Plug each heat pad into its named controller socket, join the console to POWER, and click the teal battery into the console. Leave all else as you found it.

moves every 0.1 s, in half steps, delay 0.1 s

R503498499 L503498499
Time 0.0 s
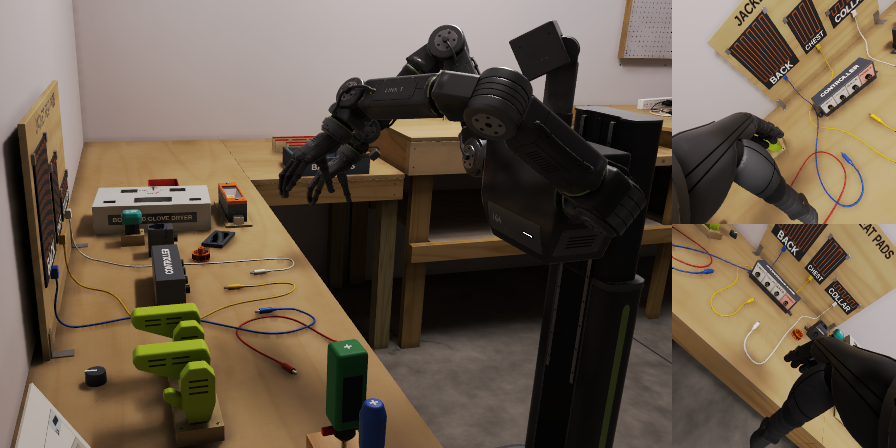C518 R502617670500600500406500467081t513490603i518589604m503590605r489590602l476588586e574520691 L489584574500600500594500533081t513510603i518411604m503410605r489410602l476412586e570534531

Rm500499500
Ri498500500m500484499r500491501l500498501
Ri496500500m500463488r500464495l502480506
Ri496500500m501452468r502446473l505455497
Ri497500500m502463463r502455456l506448474
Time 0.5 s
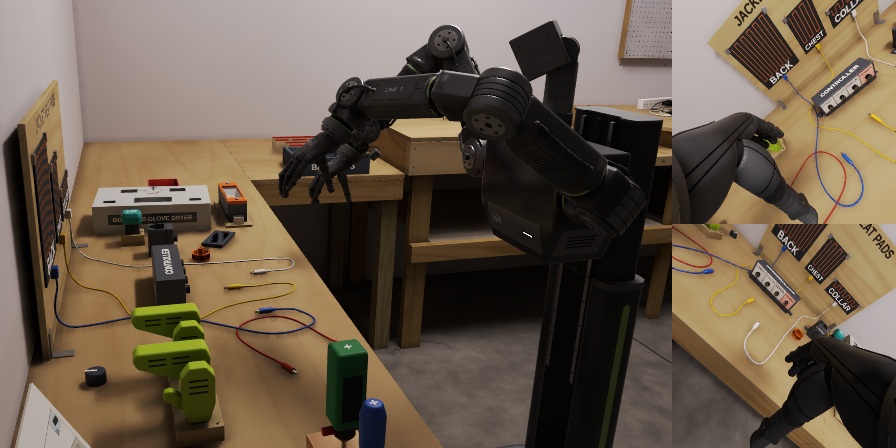C518 R502617670500600500406500467069t513490603i514589604m504554594r489555597l478567591e574520691 L489584574500600500594500533081t513510603i518411604m503410605r489410602l476412586e569534532

Rm502483472l504465460
Rr501496480
Rm500498494l500499486
Rm500500496r500501495l500501495
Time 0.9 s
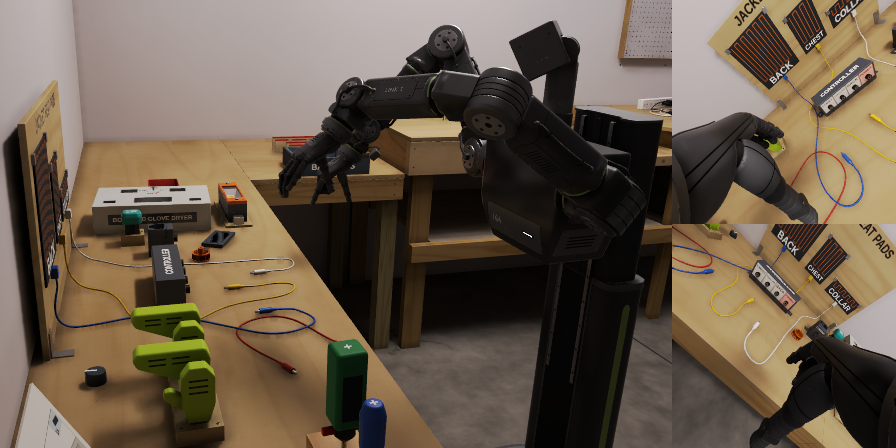C518 R502617670500600500406500467061t513489603i513589604m505537566r492533559l482532552e574520691 L489584574500600500594500533081t513510603i518411604m503410605r489410602l476412586e569534532

Rt500506501i500495501 L511496485
R503496499t500509500i499490498 L522492464
Rt500511495i500488494 L539486432
R504494497t500513489i500487488 L554482406e553478417
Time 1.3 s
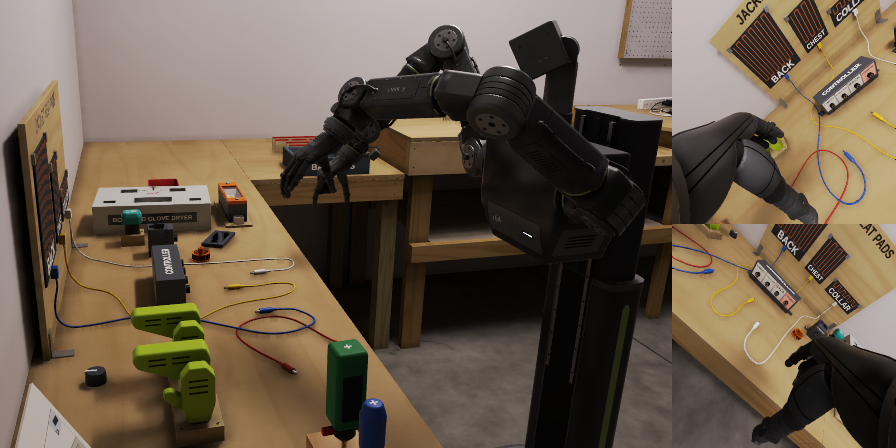C518 R502617670501600500406500466047t513498603i513578603m505537563r492534555l482533550e574520691 L492583569500600500594500533081t513510603i518411604m503410605r489410602l476412586e572532527

R504494497t500512487i500489488 L562480392e563480408
Rt500511491i500490493 L561478396e565484414
Rt501511495i501490497 L553482408e558492424
Rt501510498i501489500 L546484422e550498437
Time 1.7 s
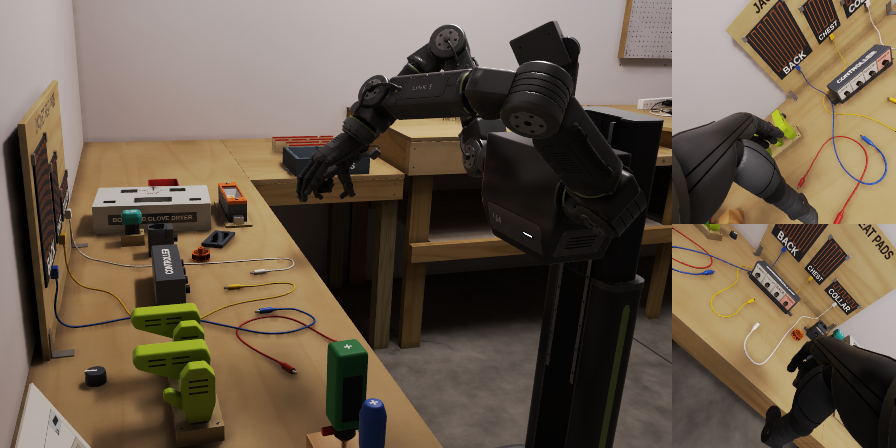C518 R502616670500600500406500466028t513511592i513566592m505537563r492534555l482533550e575520691 L500581554500600500594500533081t513510603i518411604m503410605r489410602l476412586e580530515

Rt501512499i501488500 L533490445e537500455
Ri501495500 L520494467
Ri501495500
Rt500504500
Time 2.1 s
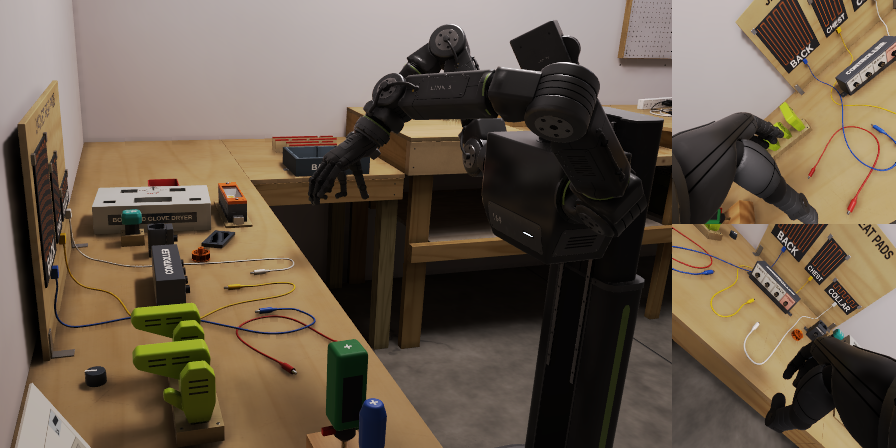C518 R502616670500600500406500467010t514523590i515555592m505537563r492534555l482533550e575520691 L505579545500600500594500533081t513510603i518411604m503410605r489410602l476412586e587529506

Rt500499499i501491497m500500499r500500499l500500499
Rt500497500i500499500r500499500l501500500
Rt501500500i499500500
Rt501508497i501495497m500500499r500500499l500500499
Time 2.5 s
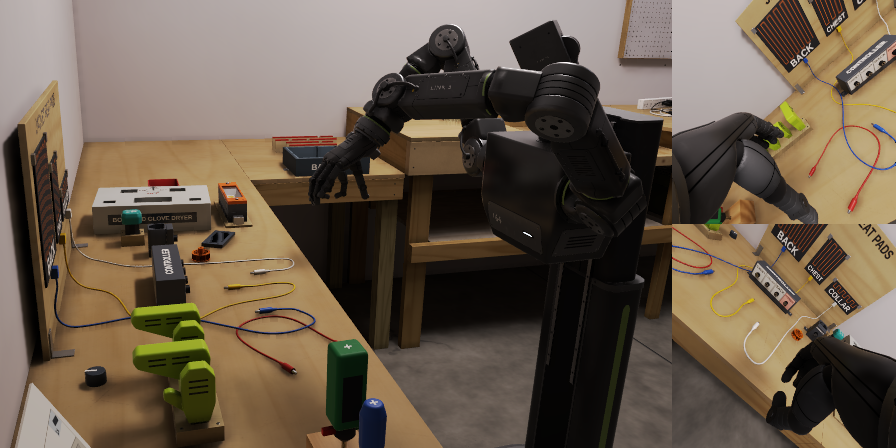C518 R502616670500600500406500467008t514523590i515550591m505537562r492534555l482533550e574520691 L505579545500600500594500533081t513510603i518411604m503410605r489410602l476412586e587529506

R504496497t501502500i500502500m500500501r500501500l500500501 L505498498
R505496498t500500501m500500501 L505496498
Ri499505502r500500501l500500501
hold
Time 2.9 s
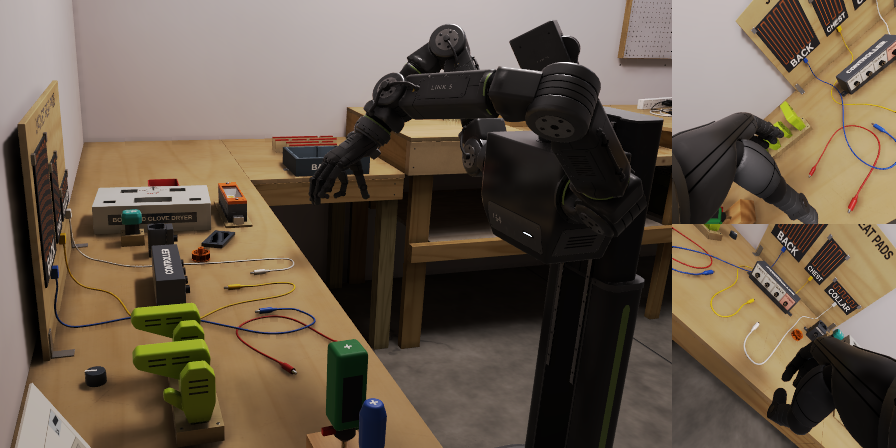C518 R502616670500600500406500467006t515526590i515552591m505537563r492534555l482533550e575520691 L505579545500600500594500533081t513510603i518411604m503410605r489410602l476412586e588529506

L504498497
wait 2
B500500501
B502502507
B505505518
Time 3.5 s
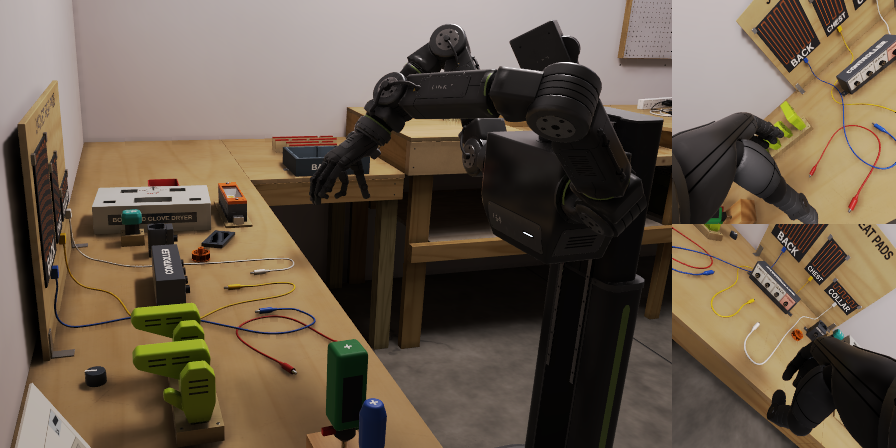C518 R502616669500600500406500466007t515526591i515553591m505537563r492534556l482533550e574520690 L505579544500600500594500534081t513510603i518411604m503410605r489410602l476412586e588529505

L502500496 B508508530
B511512542
B514515553
B517518562
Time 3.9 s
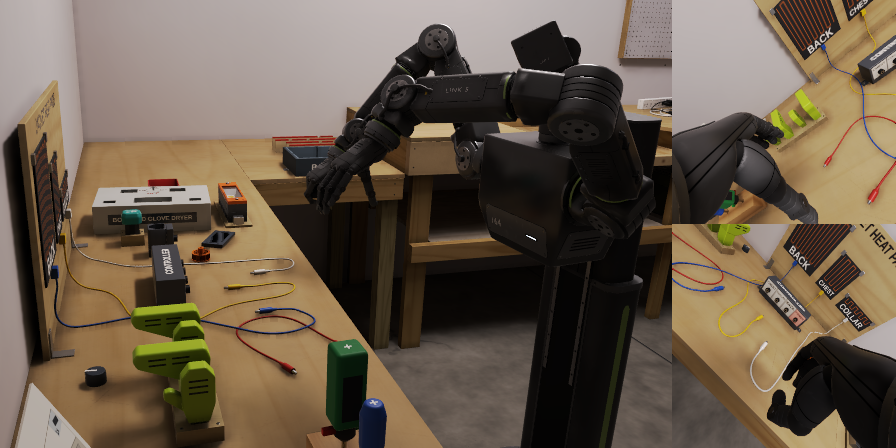C518 R494616652500600500409500458007t515526591i515553591m505537563r492534556l482533550e566520682 L509579528500600500591500542081t513510603i518411604m503410605r489410602l476412586e594529499

B519520570
B520522576
B520523580
B521523582
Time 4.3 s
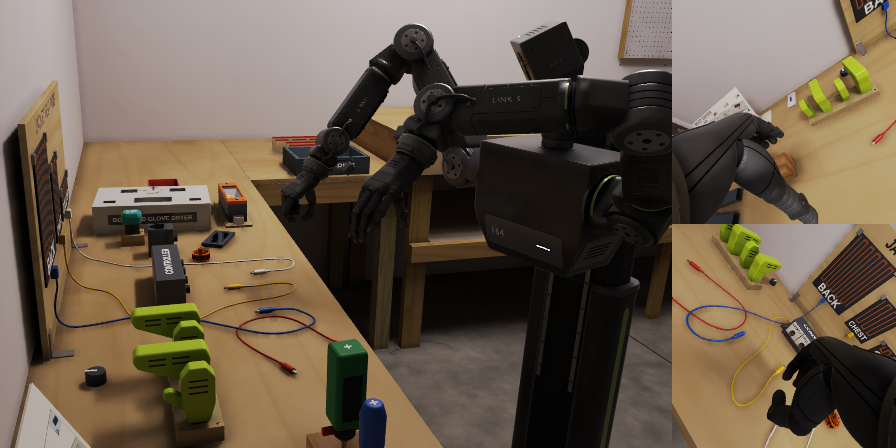C518 R481616607501600500422501438007t515526591i515553591m505537563r492534556l482533550e544520651 L525579490500600500578500562081t513510603i518411604m503410605r489410602l476412586e616529480

B521523582
B520523580
B519522575
B518520570
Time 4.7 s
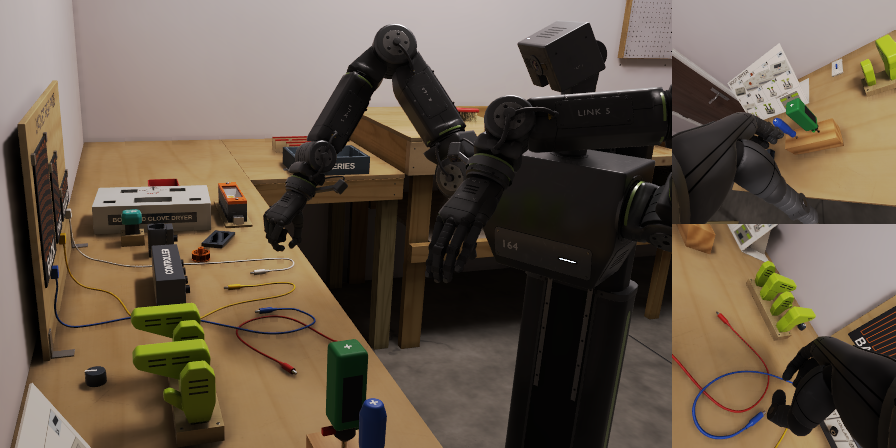C518 R480616562501600500438501421007t515526591i515553591m505537563r492534556l482533550e531520618 L549579457500600500562500579081t513510603i518411604m503410605r489410602l476412586e640529469

B517518562
B514515553
B511512543
B508508532
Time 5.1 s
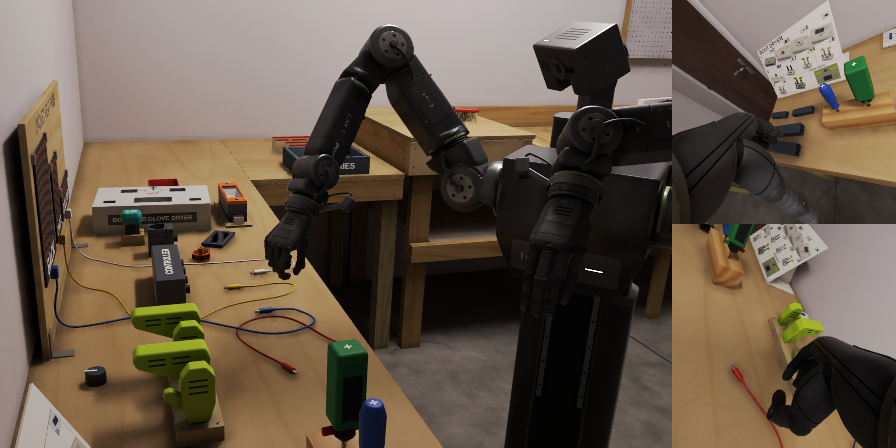C518 R485616530500600501451501413007t515526591i515553591m505537563r492534556l482533550e526520594 L570579438500600500549500587081t513510603i518411604m503410605r489410602l476412586e658529464

B505505519
hold
hold
hold
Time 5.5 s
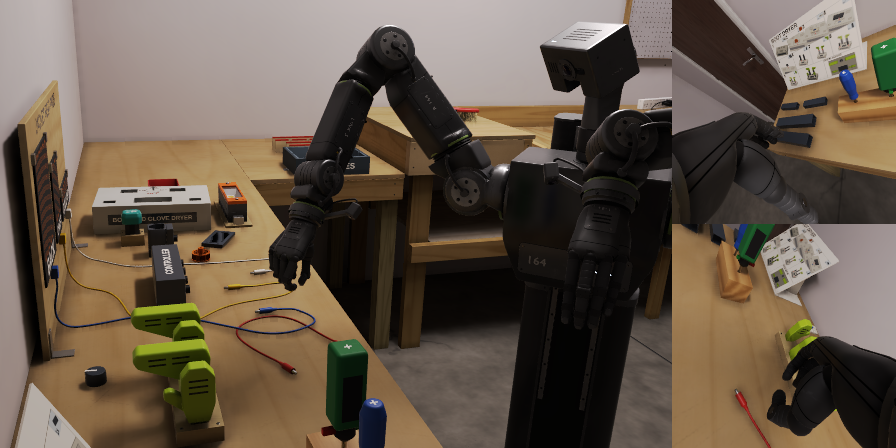C518 R487616524500600500454500411007t515526591i515553591m505537563r492534556l482533550e525520589 L575579435500600500546500589081t513510603i518411604m503410605r489410602l476412586e661529464

hold
hold
hold
hold
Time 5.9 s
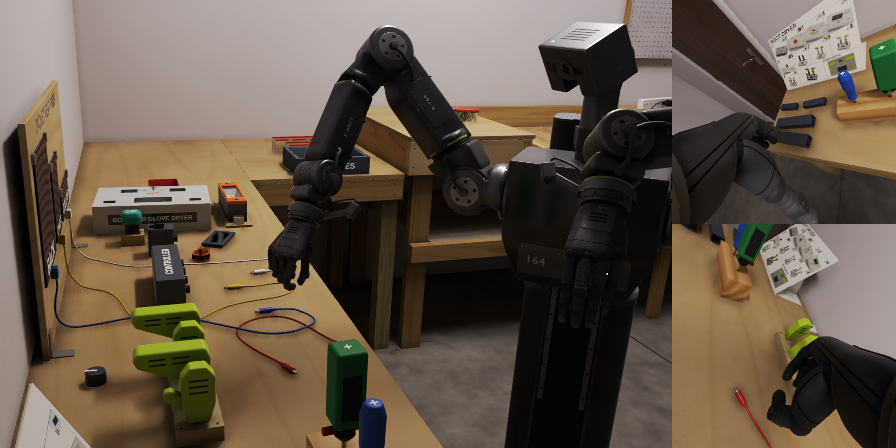C518 R487616524500600500454500411007t515526591i515553591m505537563r492534556l482533550e525520589 L574579435500600500546500589081t513510603i518411604m503410605r489410602l476412586e661529464

hold
R498500513500508500500
R493504523500516500500
R491508533500526500500
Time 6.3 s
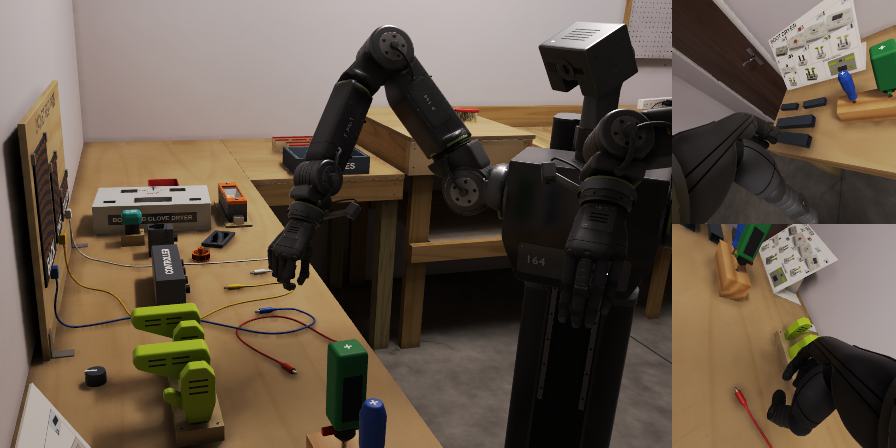C518 R486616526501600500451500413007t515526591i515553591m505537563r492534556l482533550e526519589 L574579435500600500546500589081t513510603i518411604m503410605r489410602l476412586e661529464

R488508539499530502500e511488490
R486510544499534502500e510492498
R484512552502538501500e506498510
R482514560503544499500e505500513
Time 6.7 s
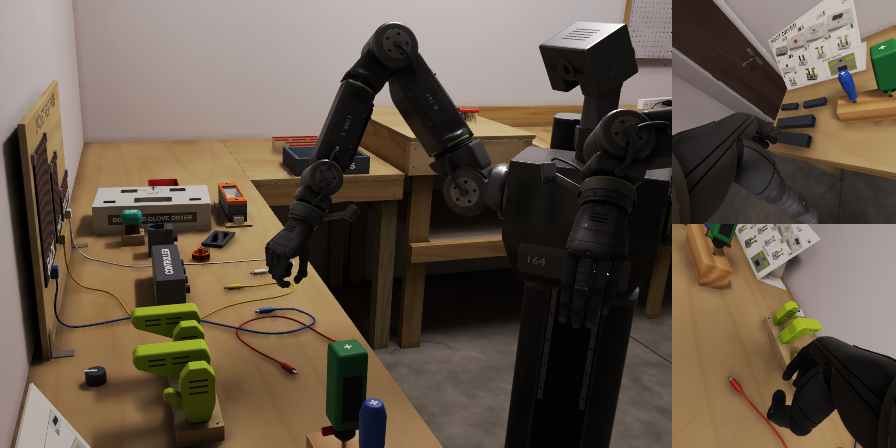C518 R484618532500600499436499423007t515526591i515553591m505537563r492534556l482533550e528518589 L574579435500600500546500589081t513510603i518411604m503410605r489410602l476412586e661529464

R481514564503546499500e505502513
R481514564502548501500e504502511
R481514564502548501500e501502507
R481514564500548500500e499504506
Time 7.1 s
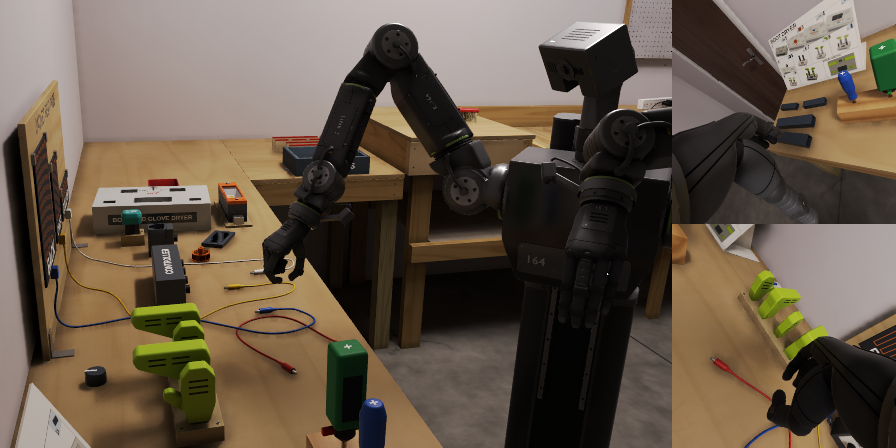C518 R480621541501600500420500440007t515526591i515553591m505537563r492534556l482533550e528518591 L574579435500600500546500589081t513510603i518411604m503410605r489410602l476412586e661529464

R479516563500548500500e497506512
R480516561500548500500e493512519
R480516561502546501500e491516524
R482514562502546501500e491518529
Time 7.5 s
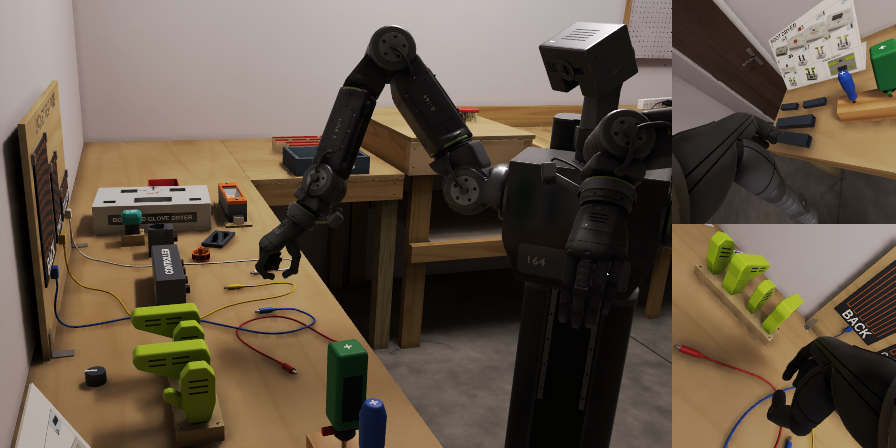C518 R476624553501600499405501467007t515526591i515553591m505537563r492534556l482533550e528520595 L574579435500600500546500589081t513510603i518411604m503410605r489410602l476412586e661529464

R481514564502548501500e492522531
R482514562502548501500e491524533
R481516564502548501500e490528535
R480516561502546501500e488528534
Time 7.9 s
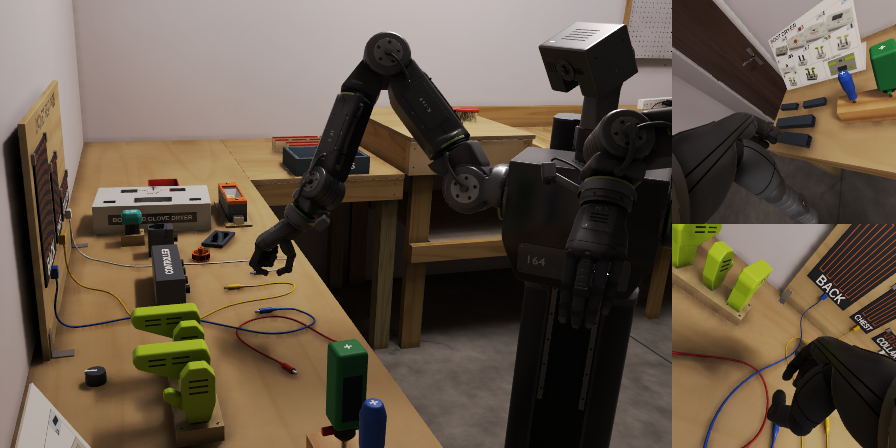C518 R473626562501600500400500491007t515526591i515553591m505537563r492534556l482533550e527523599 L574579435500600500546500589081t513510603i518411604m503410605r489410602l476412586e661529464

R479516563500548500500
R481516564500548500500
R480514561500548500500
R482514562502548501500
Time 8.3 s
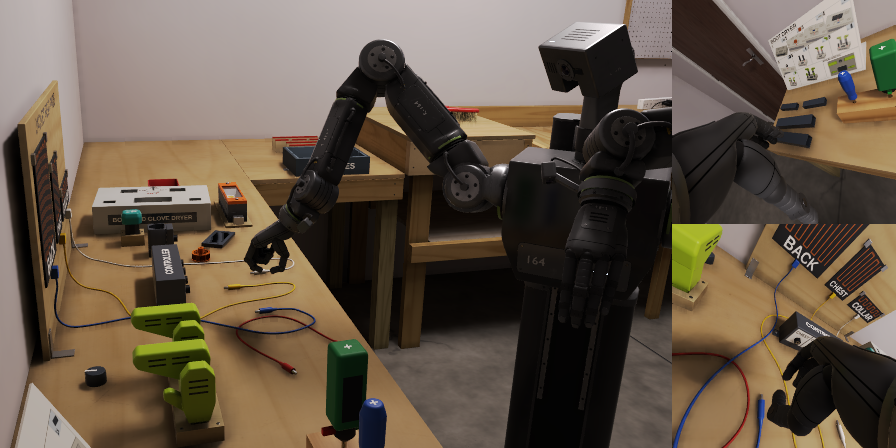C518 R469629572501600499402501518007t515526591i515553591m505537563r492534556l482533550e525527604 L574579435500600500546500589081t513510603i518411604m503410605r489410602l476412586e661529464

R480514561502546501500
R481514564502546501500
R479514563502546501500
R479514563502548501500
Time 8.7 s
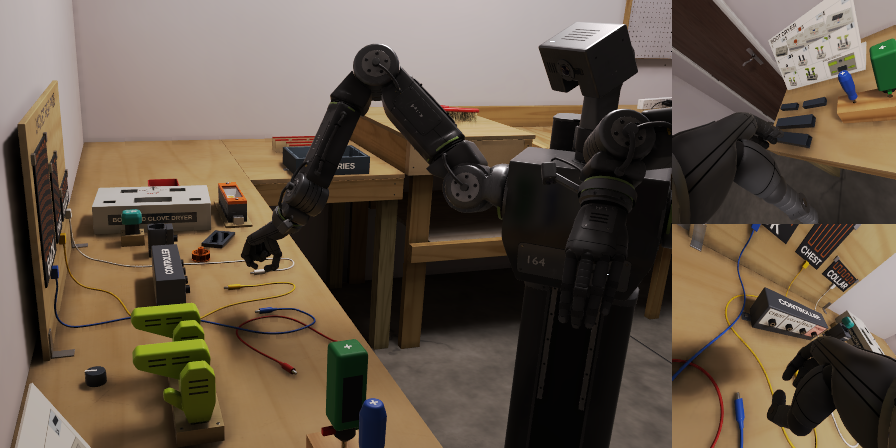C518 R465632584501600500412501547007t515526591i515553591m505537563r492534556l482533550e522530604 L574579435500600500546500589081t513510603i518411604m503410605r489410602l476412586e661529464

R480514561502548501500
R482514562499548502500
R482514562499548502500
R481514564500548500500e477520493
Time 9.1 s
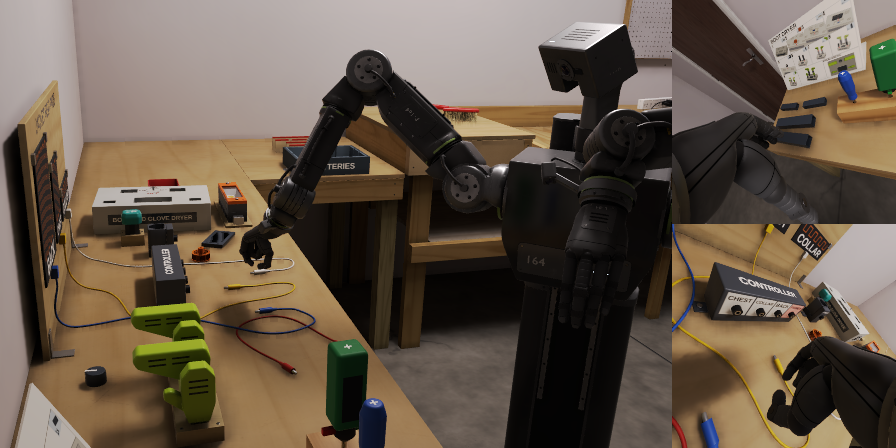C518 R461635594500600499428501569007t515526591i515553591m505537563r492534556l482533550e519533604 L574579435500600500546500589081t513510603i518411604m503410605r489410602l476412586e661529464

R480516561502548501500
R480516561502546501500
R481518559502546501500
R481518559500546500500
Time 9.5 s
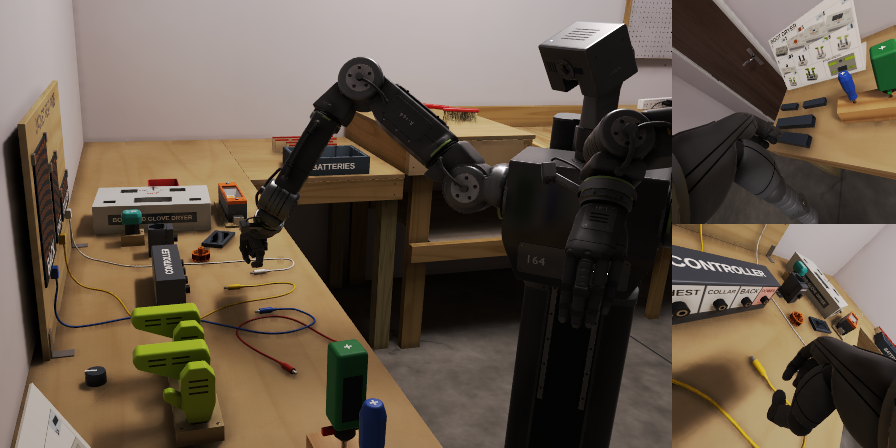C518 R458638603500600500446500584007t515526591i515553591m505537563r492534556l482533550e516536603 L574579435500600500546500589081t513510603i518411604m503410605r489410602l476412586e661529464

R483522554500542500500
R487526545500536500500
R490532535502526501500
R494534526502516501500
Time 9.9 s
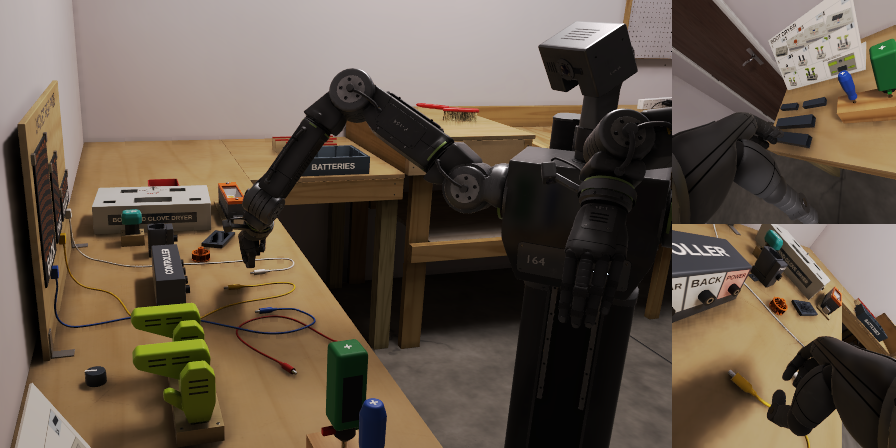C518 R455642612501600499469501595007t515526591i515553591m505537563r492534556l482533550e512543604 L574579435500600500546500589081t513510603i518411604m503410605r489410602l476412586e661529464

R498526514
hold
hold
hold
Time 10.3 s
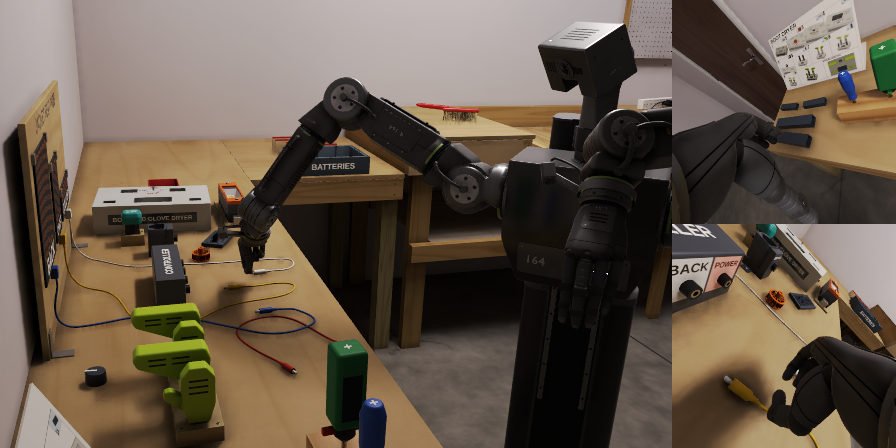C518 R454646614500600500472500596007t515526591i515553591m505537563r492534556l482533550e510546604 L574579435500600500546500589081t513510603i518411604m503410605r489410602l476412586e661529464

R498504490
R496512480499498502500
R493522477
R497530479
R498530486500498500500
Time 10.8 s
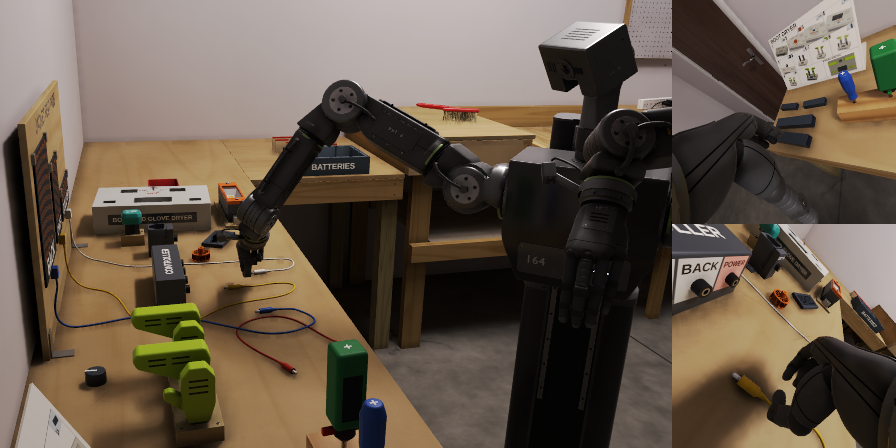C518 R453648612500600500472500596007t515526591i515553591m505537563r492534556l482533550e509548604 L574579435500600500546500589081t513510603i518411604m503410605r489410602l476412586e661529464

R502528492
R501522498
R502516501
R502508501
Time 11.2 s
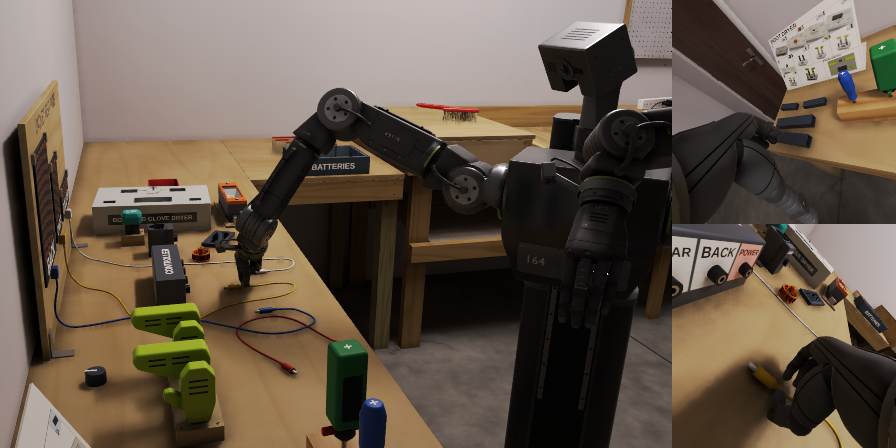C518 R453653610500600500471500596007t515526591i515553591m505537563r492534556l482533550e507552604 L574579435500600500546500589081t513510603i518411604m503410605r489410602l476412586e661529464

hold
hold
hold
R502502501
R502504501
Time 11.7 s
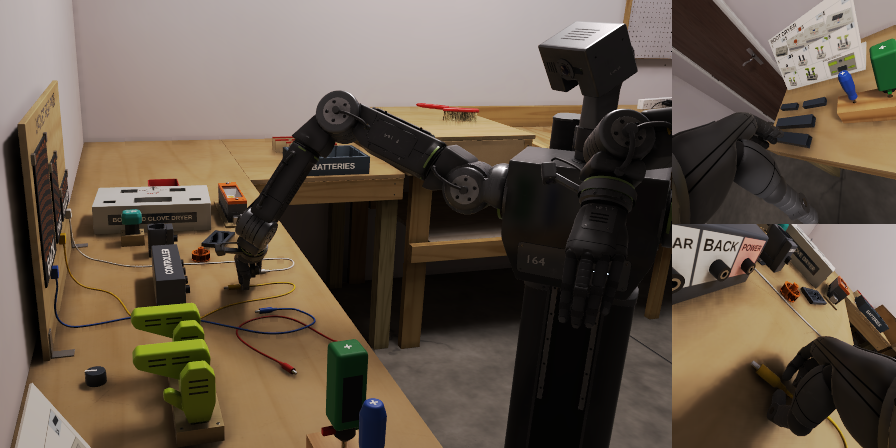C518 R453654610500600500471500596007t515526591i515553591m505537563r492534556l482533550e506553604 L574579435500600500546500589081t513510603i518411604m503410605r489410602l476412586e661529464

hold
hold
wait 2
R504498502t500507499i501495500
hold
